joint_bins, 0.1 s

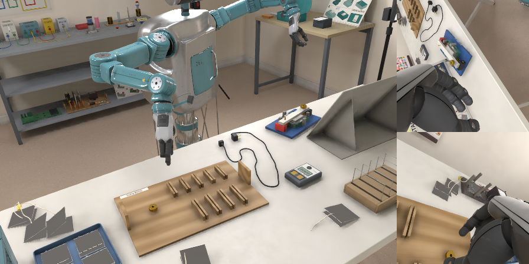R joints 66 96 -64 94 59 -71 68, 383 -662 175, 0 1 -100, 46 -89 -1, 25, tips 15 19 124, 15 75 125, 6 43 74. L joints 122 75 -105 107 102 -63 -78, 496 368 271, 62 29 -73, 0 93 36, 22, tips 15 -28 124, 24 -65 125, 7 -66 125. Torso joints 387. Base. Camera 959 -1382 785, -47 73 -50, 86 51 -6

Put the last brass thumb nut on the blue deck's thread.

124 128 123 116 131 141 122 65 128 128 128 128 128 128 128 128 128 128 128 128 128 128 128 128 58 128 128 128 128 128 128 128 128 128 128 128 128 128
